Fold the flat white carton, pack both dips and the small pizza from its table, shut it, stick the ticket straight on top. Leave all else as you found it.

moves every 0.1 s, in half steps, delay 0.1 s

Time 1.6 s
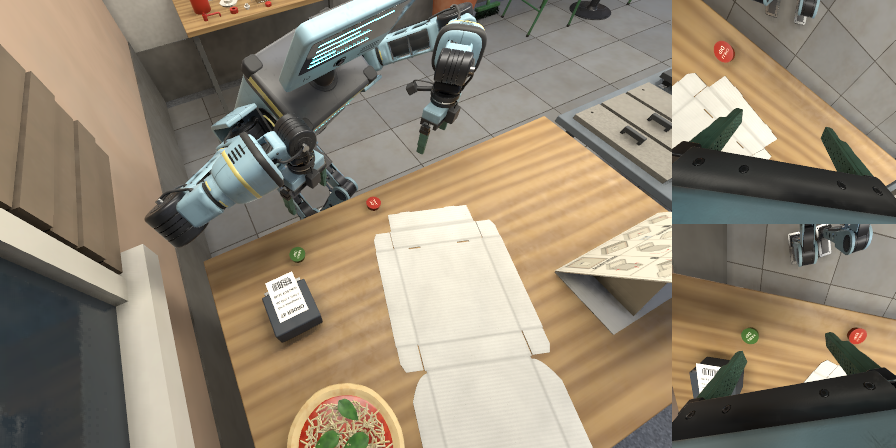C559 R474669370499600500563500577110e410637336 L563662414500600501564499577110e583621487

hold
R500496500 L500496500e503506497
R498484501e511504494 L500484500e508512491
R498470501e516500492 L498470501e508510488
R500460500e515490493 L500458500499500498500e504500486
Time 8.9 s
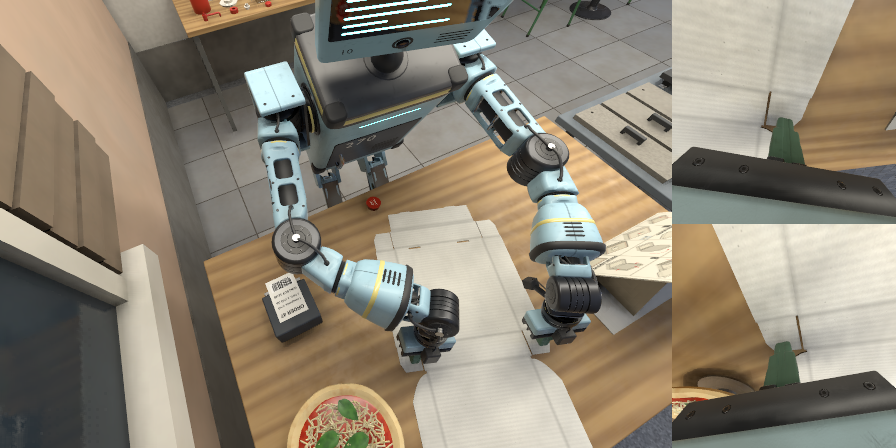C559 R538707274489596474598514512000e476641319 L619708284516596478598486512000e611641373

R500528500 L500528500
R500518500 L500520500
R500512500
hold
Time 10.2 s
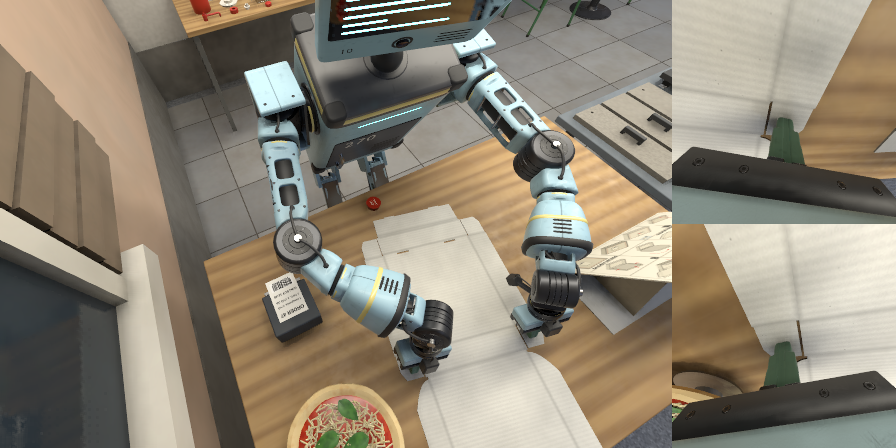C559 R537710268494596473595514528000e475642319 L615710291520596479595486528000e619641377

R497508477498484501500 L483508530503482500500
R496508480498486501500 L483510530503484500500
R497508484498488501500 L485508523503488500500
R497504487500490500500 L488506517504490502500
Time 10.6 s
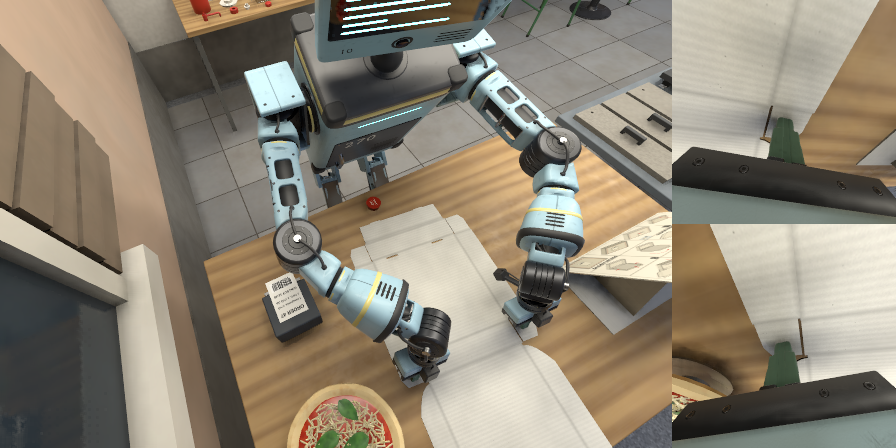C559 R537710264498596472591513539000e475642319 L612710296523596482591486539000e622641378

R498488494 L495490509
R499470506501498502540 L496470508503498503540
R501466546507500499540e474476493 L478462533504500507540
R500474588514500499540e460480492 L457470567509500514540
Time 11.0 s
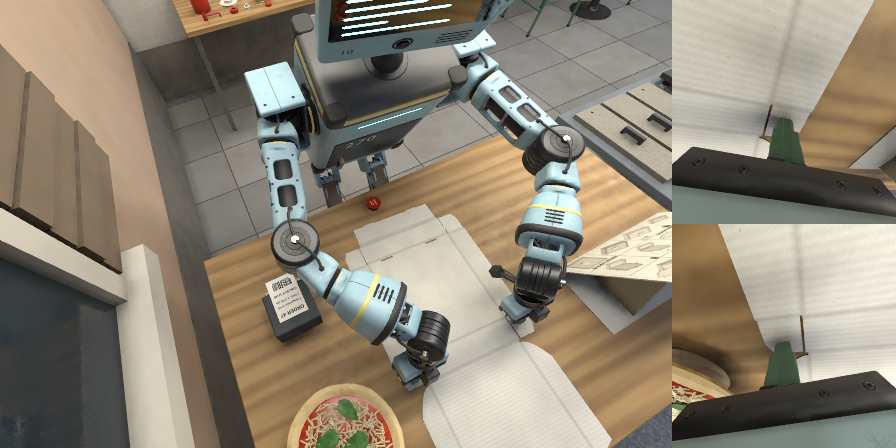C559 R537706264498596474590513542006e472639318 L610706299521596484590487542004e625638380

R498482608517502499540 L446476583511500517540e546486534
R499484609520502499540 L445478584511500520540e544488534
R500484607520502499540 L448478584511498520540e540492532
R498484608520500499540 L446480586512498518535
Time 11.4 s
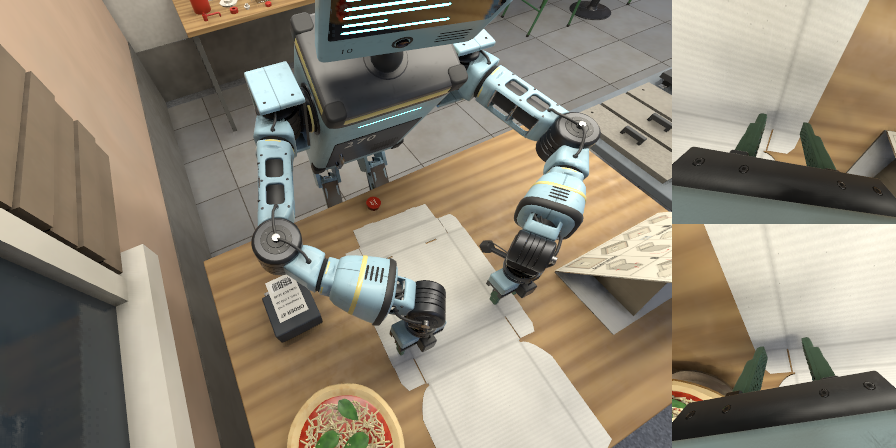C559 R536702287499599486590507542064e464637317 L598701316509599490591496541062e635636388

R498484611520500499529 L445478587512500518500
R499484602519502498500 L448478579510500518500
R498492564513502500500 L468488549
R501498523 L488498517504500505500
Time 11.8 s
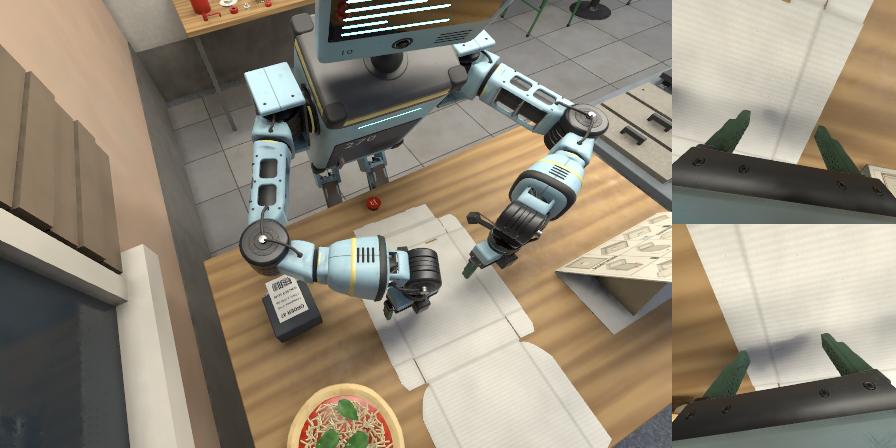C559 R536699308500600498591501542100e460639317 L588696333497600497591504542090e640637393

Re503496500 L498500501
hold
hold
hold
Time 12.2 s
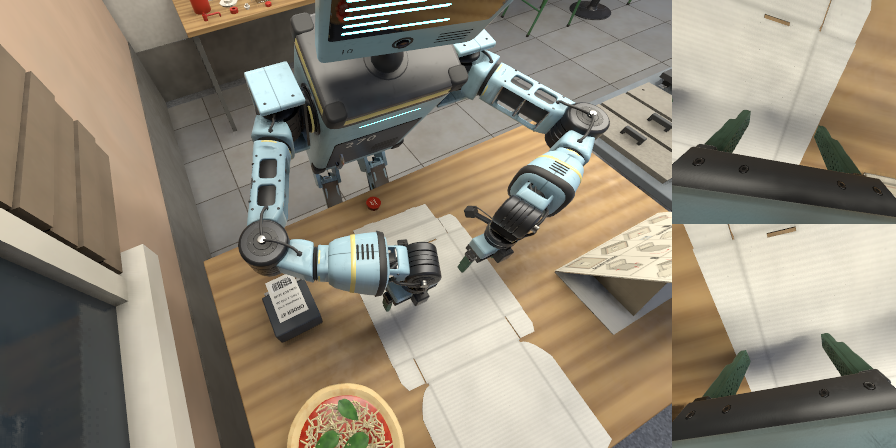C559 R536699309500600500591500542100e460638317 L587696334496600498591505542090e640637393

R524528514502506499500 L517520502500502500500
R545552523502510499500 L537538504500506500500
R537556519500508500500 L546546506500508500500
R515542506 L542542504500506500500
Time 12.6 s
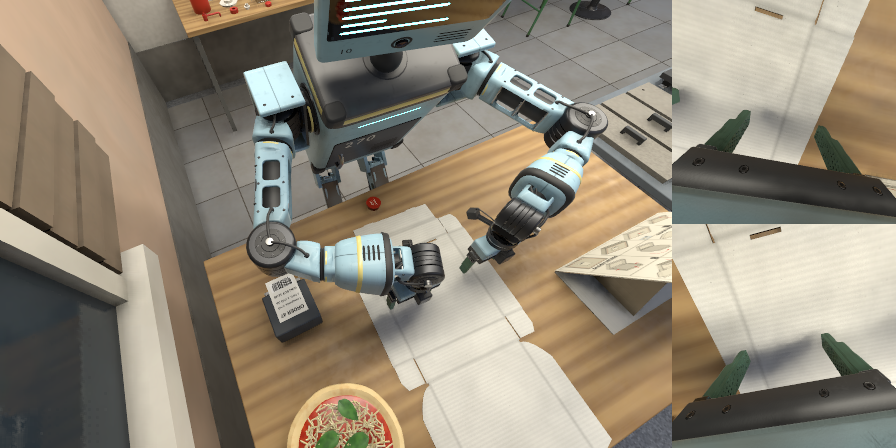C559 R542706313500600501592500538100e467643318 L592702334496600498592505539090e642639397

R500538500 L524538501500504500500e506510511
R497534500 L507534499
R499526498 L497530497
R497526500 L497532497
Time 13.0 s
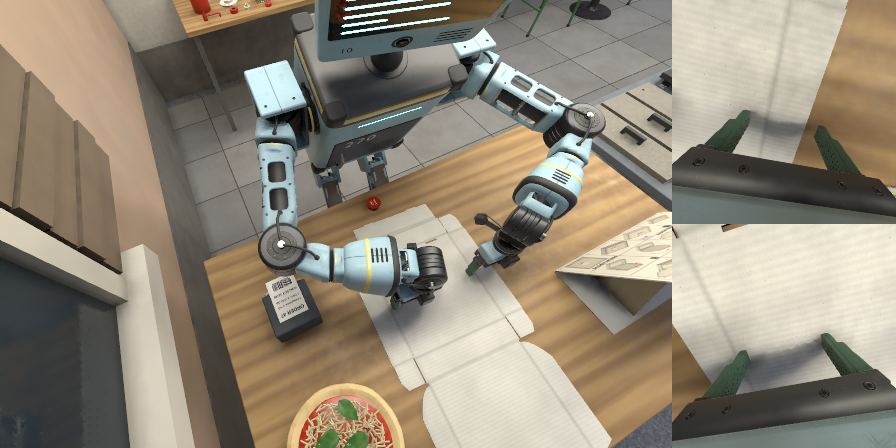C559 R542710313500600499593501537100e468645319 L596709335496600498593505537090e642642398

L499520496
L500514497
hold
hold
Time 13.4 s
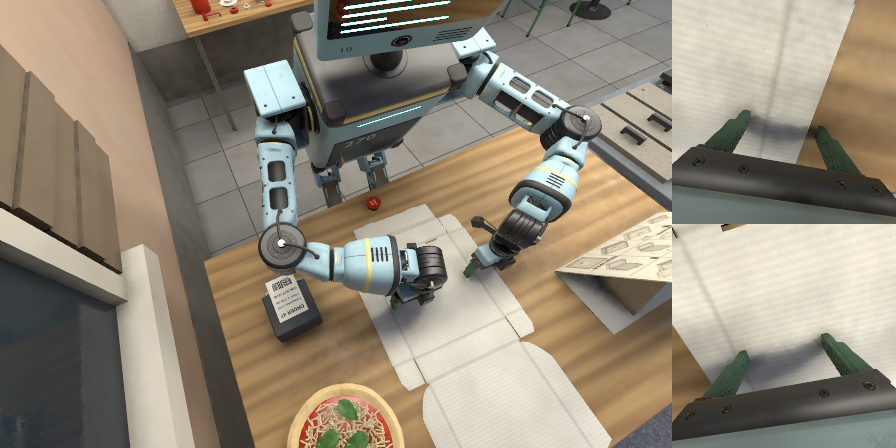C559 R542711313500600499593501537100e468645319 L596711335497600499593503537090e642643397

L481506490
L463502484
L467502485
L482500491
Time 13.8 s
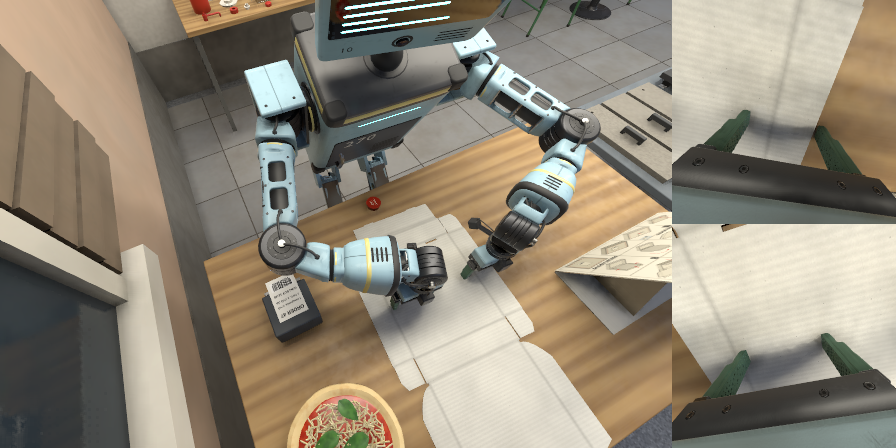C559 R542710313499600499593501537100e467645319 L593711334498600499593502537092e640643395

L485496491
R500526500 L485490491
L484484493
L484484493
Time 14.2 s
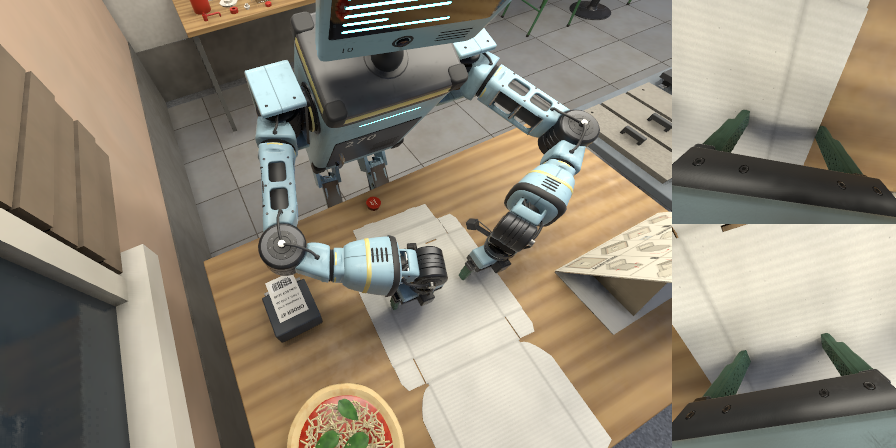C559 R542711313499600499593501537099e467645319 L593710333498600499593502537092e640643394

L482486491
L482486491
L482486491
L482486491
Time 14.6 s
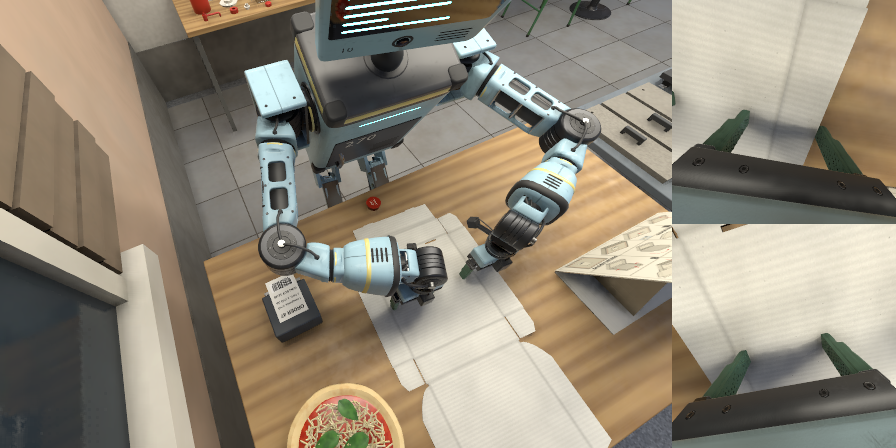C559 R542710313499600499593501537099e467645319 L592708333498600499593503537092e640642394

L481486492
L480486491
L480484491
L477484491
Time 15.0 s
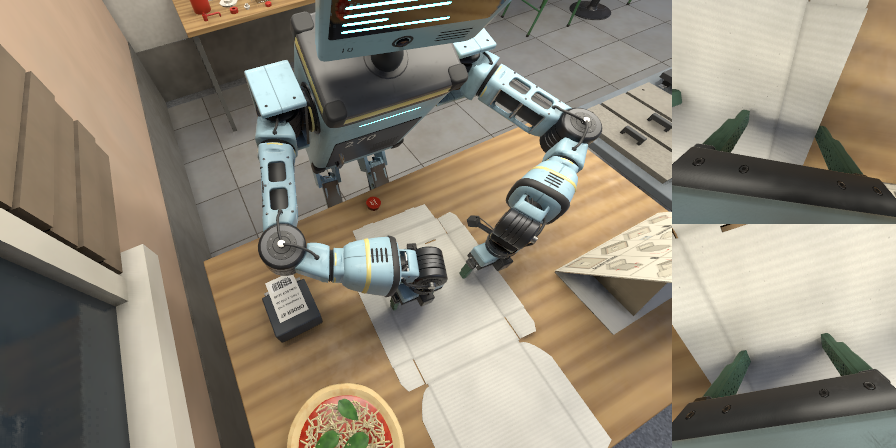C559 R542711313499600499593501537099e467645319 L592706333498600499593502537093e639641394

L477484491
L474486490e494488489
Re498506501 L473486489
L474486490
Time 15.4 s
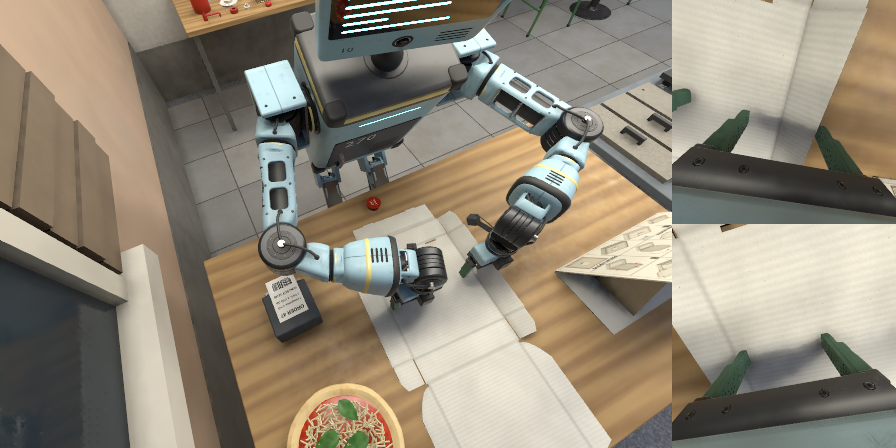C559 R542711313499600499593501537099e467645319 L590703332498600499593502538093e639639392

L495490497495502512500
L518500506492502519500
L532518510492500519500
L532530510492498519500
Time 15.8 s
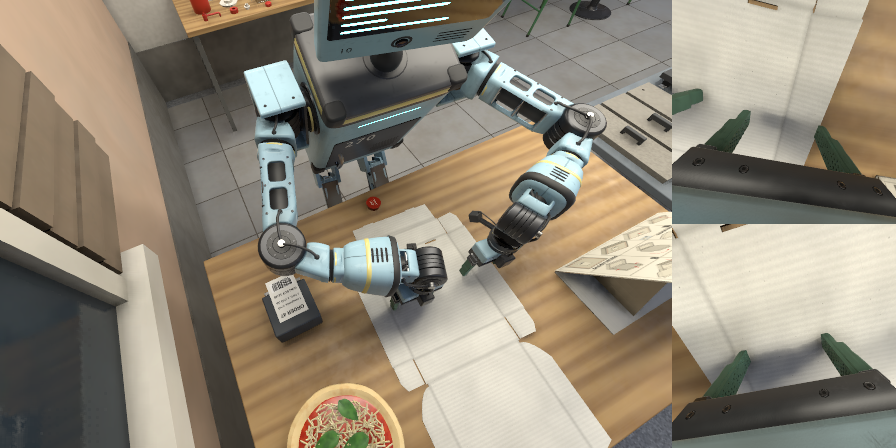C559 R542711313499600499593501537099e468644319 L592702333491599496593510536090e643640398

L514532504492500519500
L496524495494500518500
L487510490496500517500
L487498490496500514500
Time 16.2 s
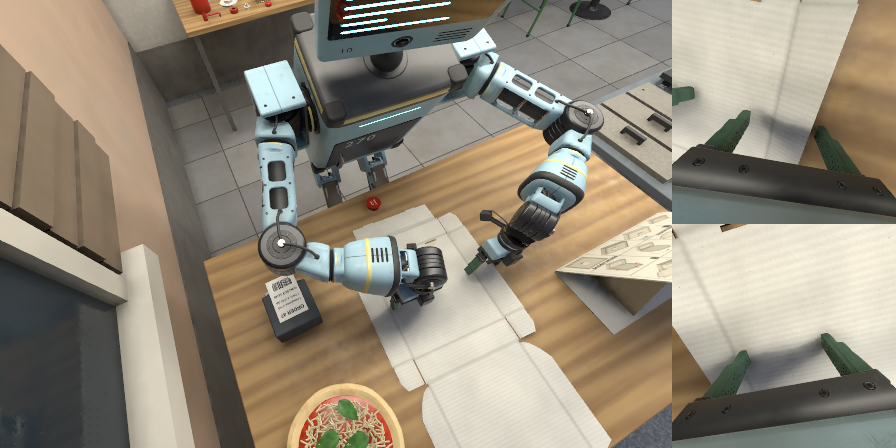C559 R542711313499600499593501537099e468644319 L593708334478597491590524536090e646645404

L488488492495500512500
L489482496495500509500
L485478494496500508500
L481480492499500506500
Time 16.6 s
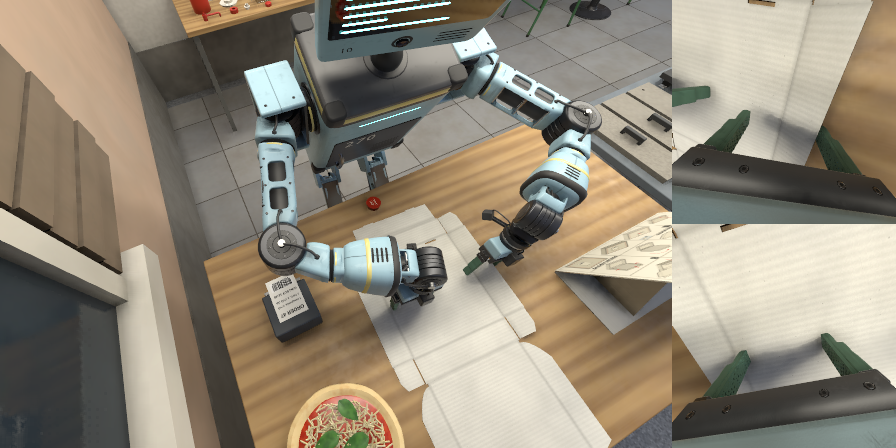C559 R542711313499600499593501537099e467644319 L592705333470595487588532535091e647645406

L477482491
L473484489
L469488487
L463492486
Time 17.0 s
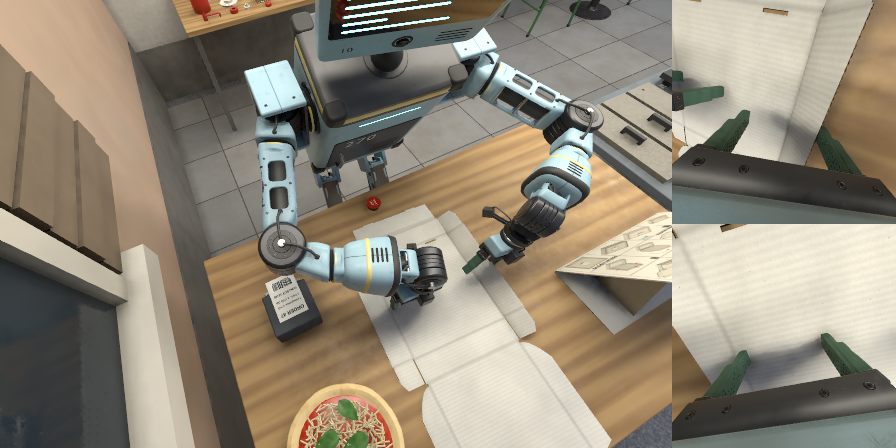C559 R542711313499600499593501537099e467644319 L589700332470595488588532536092e646644403

L460494483
L459496482e484498477
L459498482e482496476
L459498482
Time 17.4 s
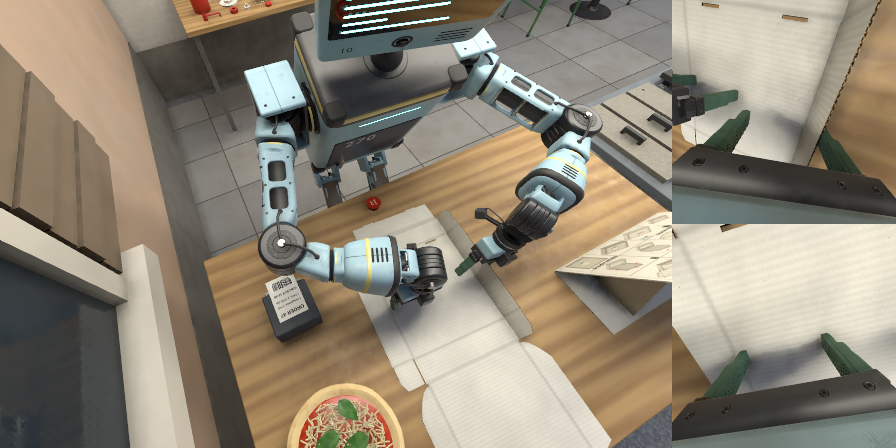C559 R542711313499600499593501537099e468644319 L582699329470595488588533535091e643643398

L459504482
L463508484
L471508487
L475506489
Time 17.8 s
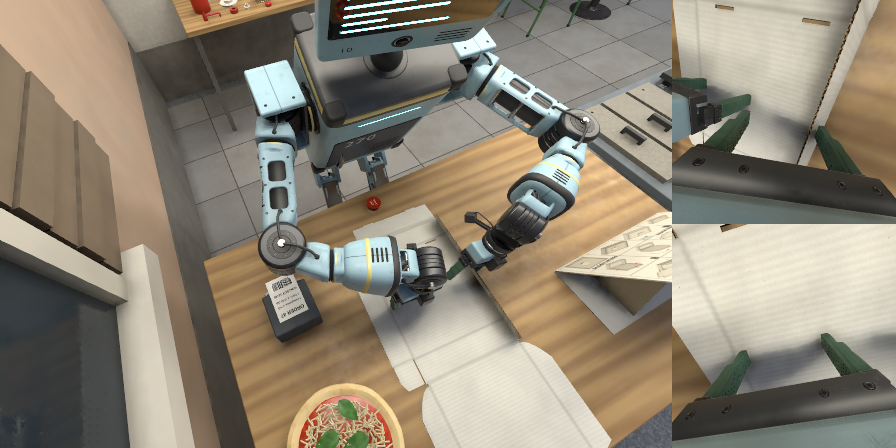C559 R542711313499600499593501537099e468644319 L576699327470595488588532535091e639644394

hold
hold
L492502496
hold
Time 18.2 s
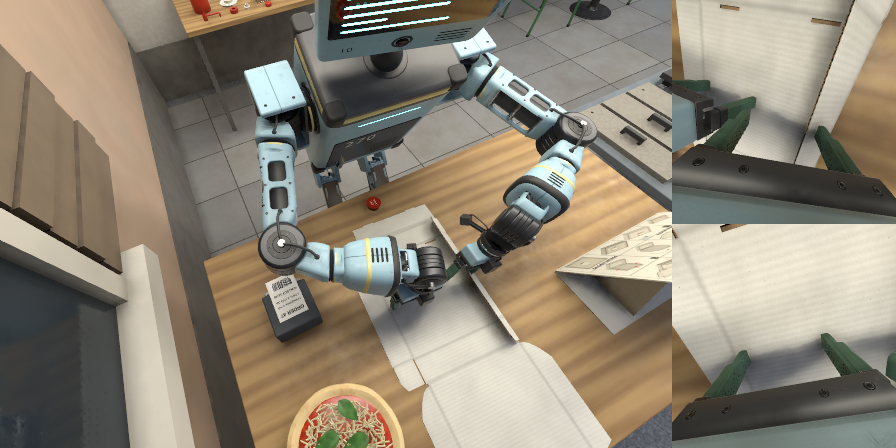C559 R542711313499600499593501537099e468644319 L574700326470595488588533535091e638644393

hold
hold
L517490504504500492500
R500522503 L537478514508500481500
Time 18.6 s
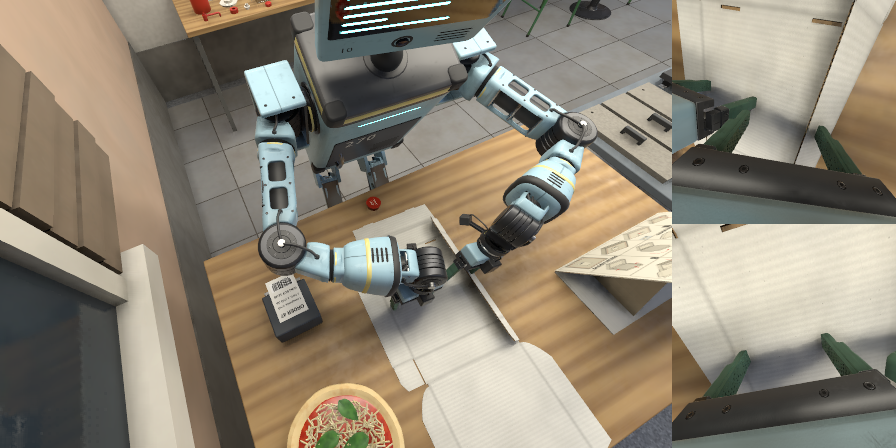C559 R542711313499600499593501537099e468644319 L574699326470595488588532535090e638643393

R500496503 L544468516511500473500
R492470499502500499491 L537470514513500469510
R459464482502500496500 L496500498513500469500e460472455
R419480468501500494500 L456540484511500473500
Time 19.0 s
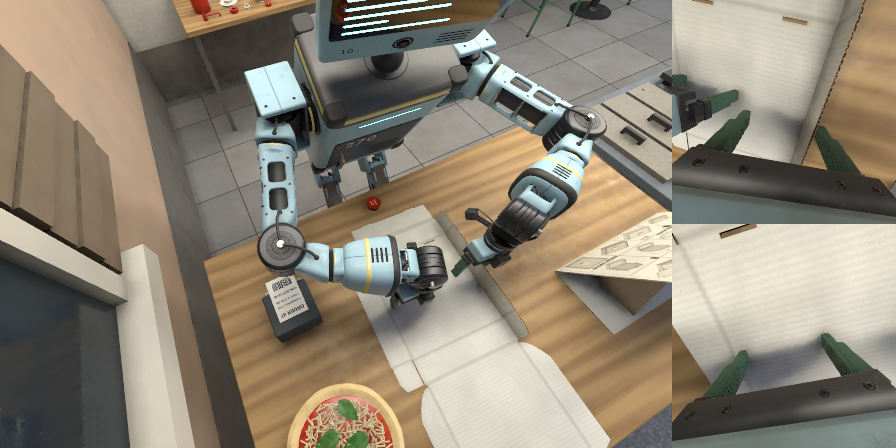C559 R541707312500600500593500537093e463642318 L582694329490599496592511537100e636636388

R399496459502500493500e397490504 L455562483507500484500
R406502461e405490511 L478564489
R445512478500500497500e445500509 L497554497
R483526496e485510504 L501544502
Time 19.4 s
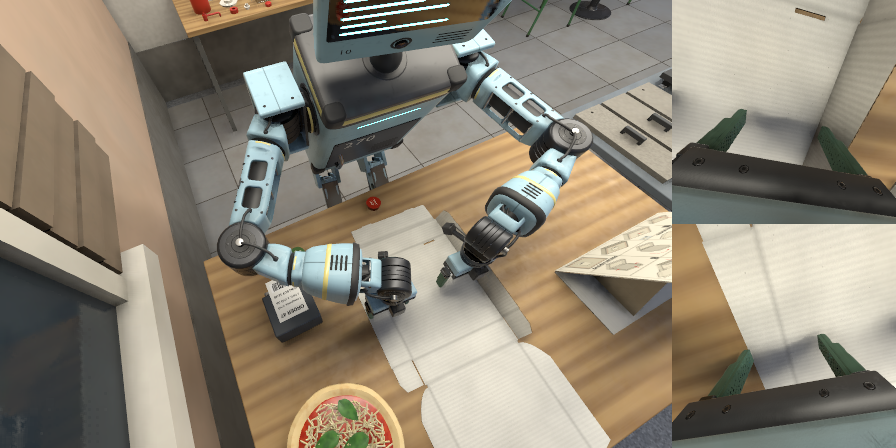C559 R521706304504600501593496537090e445641319 L575706326500600500593500537100e627641382

R500532500 L500538500
R503530500 L500536500
R503520500 L501528502
hold
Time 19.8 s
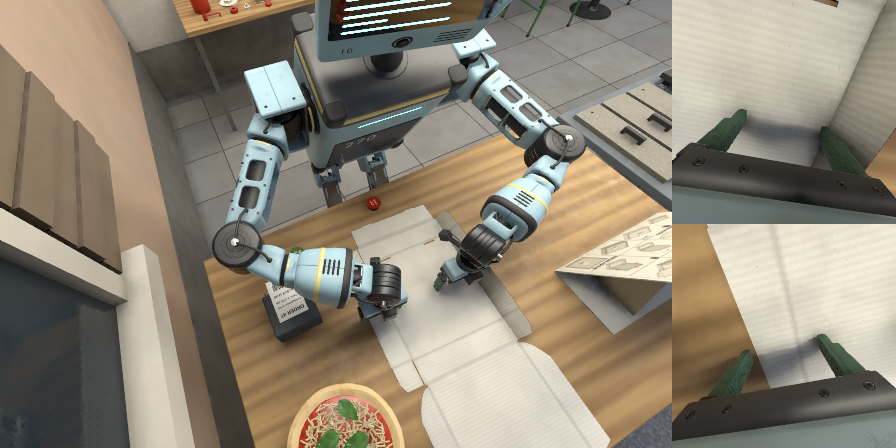C559 R521711304504600500593496537090e446643320 L575711326501600500593500537100e626643382

hold
R503512500503500497500
hold
hold
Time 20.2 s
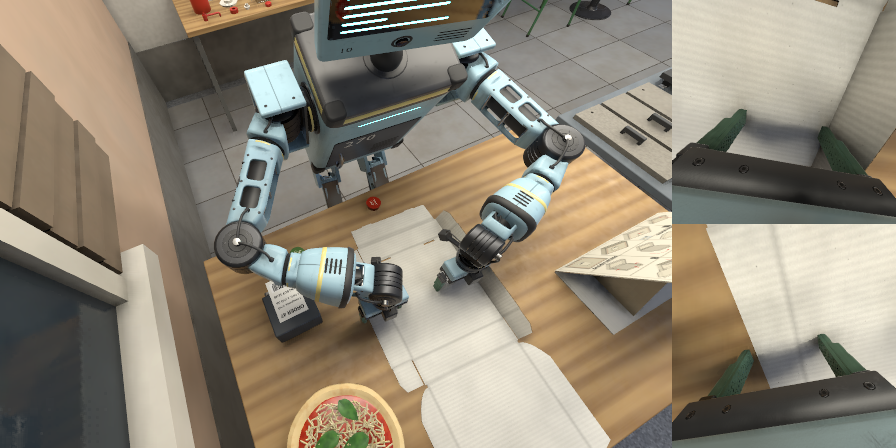C559 R521711304503600501593497537091e446643320 L575711326501600500593499537100e626643382

R518506503
R532502507
R529500507
R518500503 L500528500
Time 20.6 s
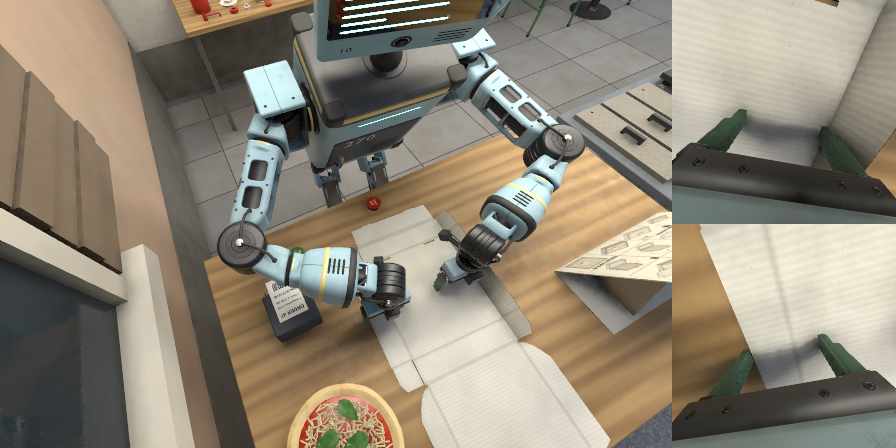C559 R523711305502600501593498537092e449644319 L575711326501600500593499537100e626643382

R518494503
R518488503
R518486503
R519484505
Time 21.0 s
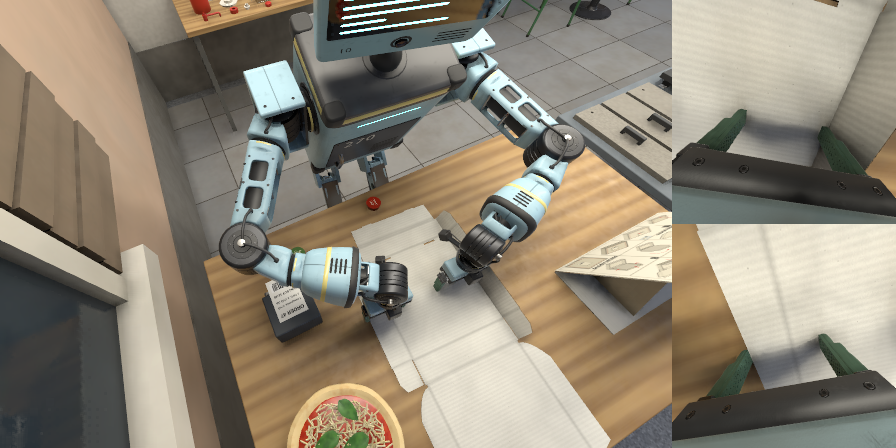C559 R523710305502600501593498537093e449643319 L575711326501600500593499537100e626643382

R519484505
R519486505
R519488505
R522486505
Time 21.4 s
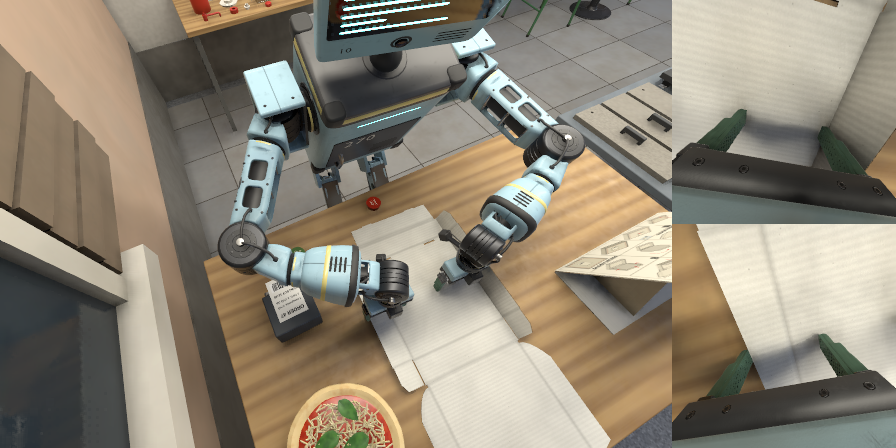C559 R523708305502600501593498537093e449642319 L575711326501600500593499537100e626643382

R522486505
R524486507
R522488508
R524486507
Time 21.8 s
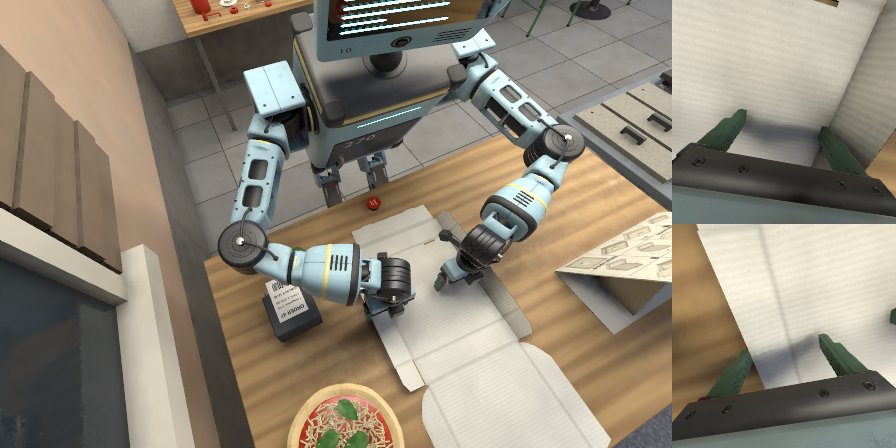C559 R524705305502600501593498537093e449641319 L575711326501600500593499537100e626643382

R525486508
R528486508
R529486510
R526488510
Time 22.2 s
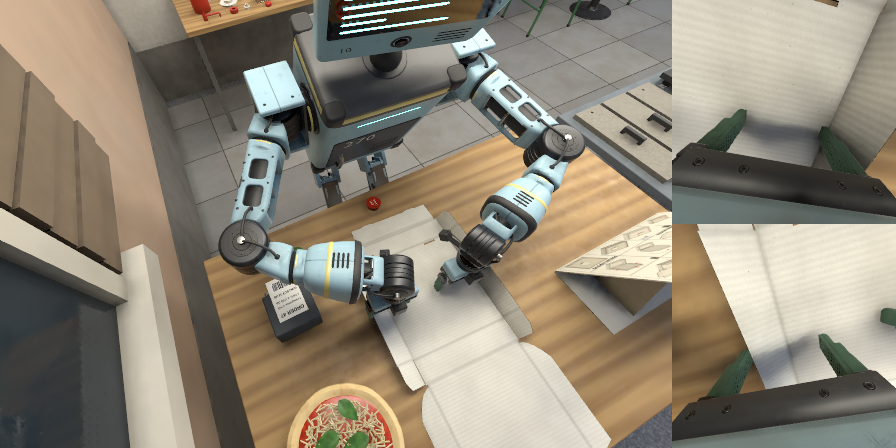C559 R526702306501600500593499537093e451640318 L575711326501600500593499537100e626643382

R506494501505498488500
R484500493508498481500e450502508
R471516487508500478500
R469530484508500481500
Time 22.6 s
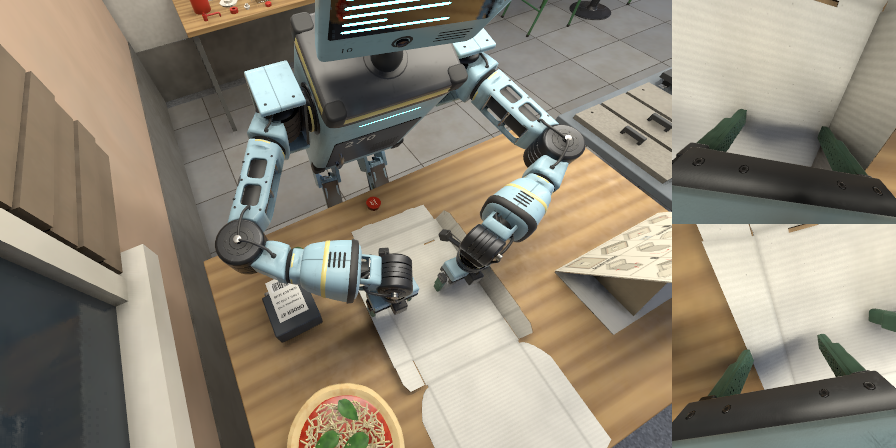C559 R524701305509600503592490538090e443641320 L575711326501600500593499537100e626643382

R487534490509500482500
R506526498509500482500
R515512503507500484500
R515500503506500485500
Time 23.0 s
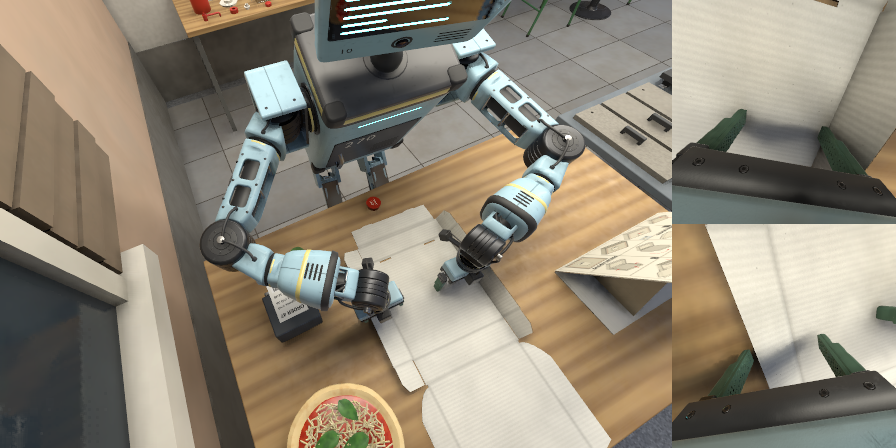C559 R522707305522597509590476537090e438645322 L575711326501600500593499537100e626643382

R514488501504500489500
R511480501504500492500
R515478503504500492500
R519480505
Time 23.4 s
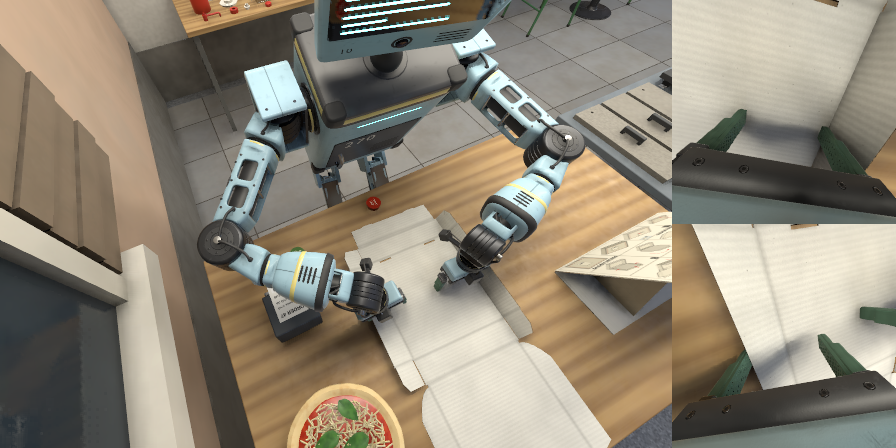C559 R524704305530595512588468536091e436645322 L575711326501600500593499537100e626643382

R524482507502500496500
R528484508
R533488512
R537492514
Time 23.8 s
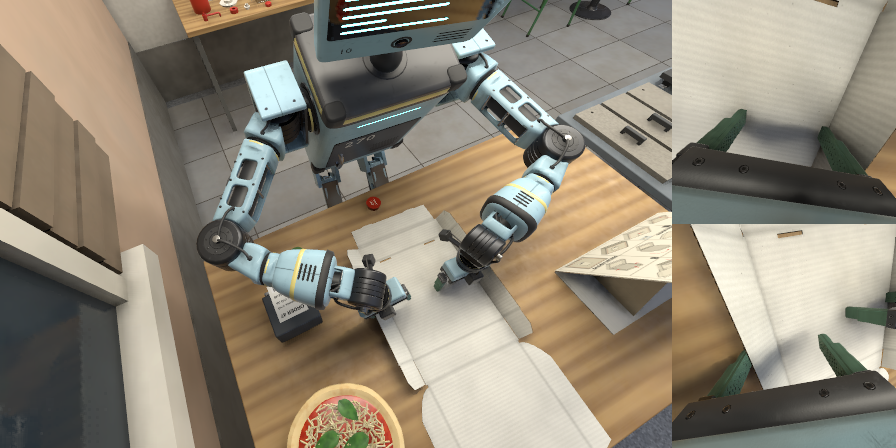C559 R527700306531594512588467535092e438644321 L575711326501600500593499537100e626643382

R538494515e525494492
R540496514
R541498515
R544500516
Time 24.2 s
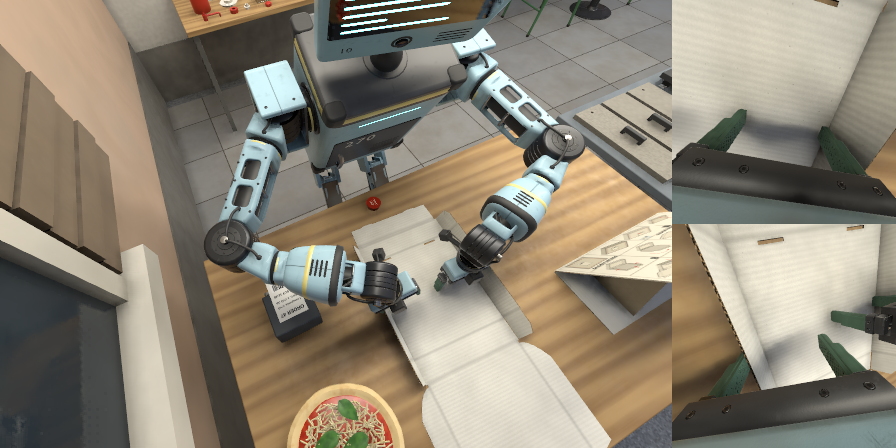C559 R533698309531594512588467535092e444643320 L575711326501600500593499537100e626643382

R544504516
R538508515
R530508511
R525506508
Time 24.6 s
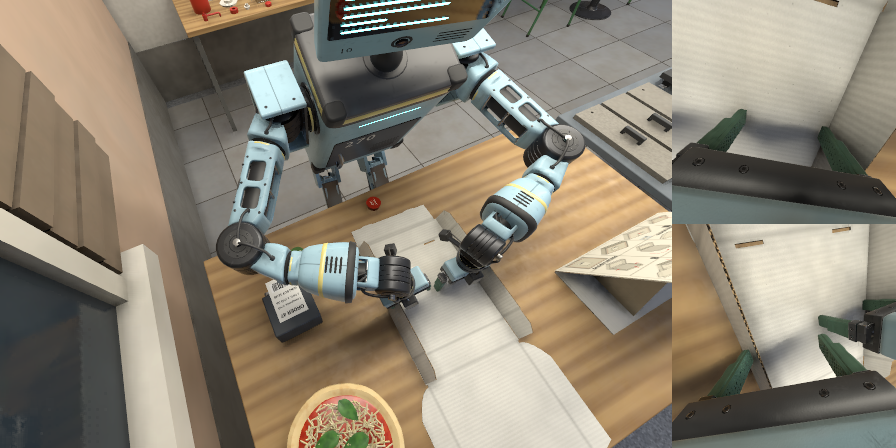C559 R540699312531594512587467536091e449644319 L575711326501600500593499537100e626643382

R517504504
hold
hold
hold
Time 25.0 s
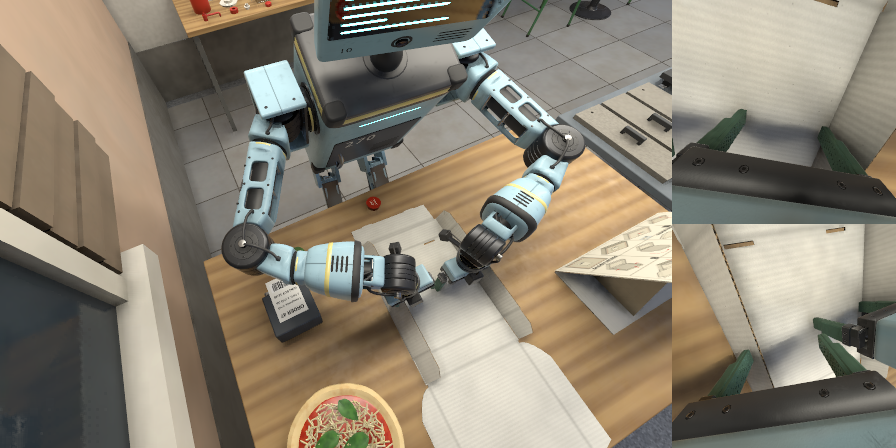C559 R542699313531594512587467536091e450645319 L575711326501600500593499537100e626643382

R486490493498500510500
R466478484494500521500 L498520501
R456468482489500527500 L498480501
R461464481489500530493 L502438499500500503484e511464501
